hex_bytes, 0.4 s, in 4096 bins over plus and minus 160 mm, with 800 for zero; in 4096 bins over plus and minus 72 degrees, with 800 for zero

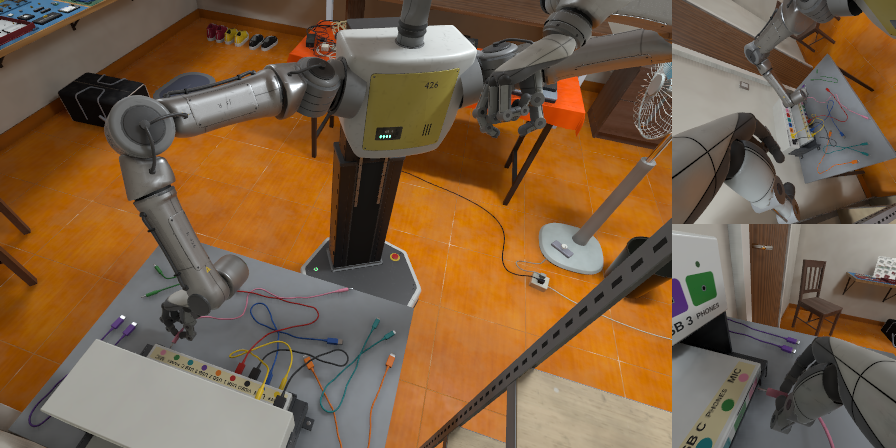R -339 871 381, -14 90 -41, -92 3 39, 0, tips 18 41 122, 19 62 124, 7 48 68, -11 46 60. L 301 357 510, 11 86 -49, 99 -8 8, 16, tips 16 -28 122, 18 -74 123, 7 -47 80, -11 -44 71. Base. Camera 923, 3 76 65, 100 -4 0

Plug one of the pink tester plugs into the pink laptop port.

8197F37FD8178107EBFFF800800800800800800800800800800800800800800800800800800D75800800800800800800800800800800800800800800800
